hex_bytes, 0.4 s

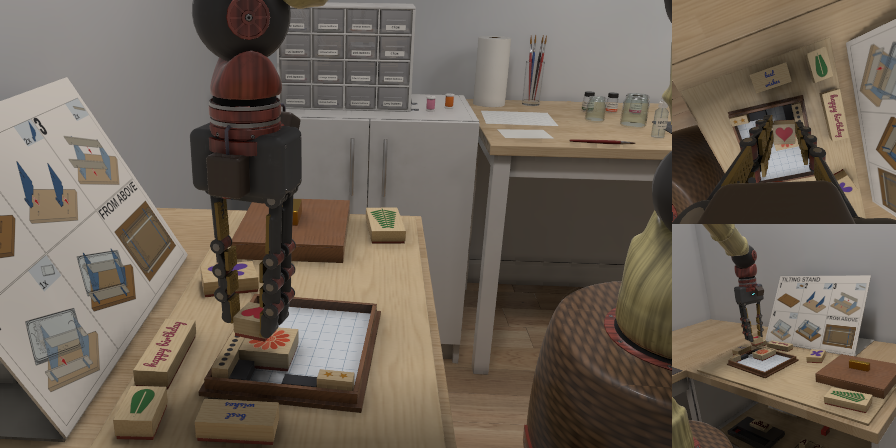R -80 319 604, 0 100 0, -94 0 33, 34. Camera 1216, 0 36 93, 100 -1 0

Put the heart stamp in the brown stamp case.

88773F8AE7F87F6613CE3
